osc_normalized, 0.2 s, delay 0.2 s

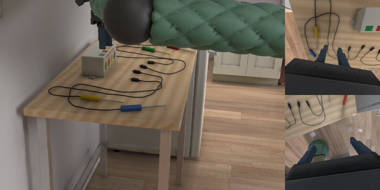R 580 -504 286, 0 0 -100, 0 -100 0, 110. L 831 -46 164, 0 1 -100, -11 -99 -1, 32. Camera 306 1262 562, 27 -89 -38, -95 -30 2

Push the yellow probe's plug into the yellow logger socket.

[0.000, 0.000, 0.000, 0.000, 0.000, 0.000, -1.00, -0.059, -0.261, -0.092, 0.002, -0.007, -0.021, 0.41]
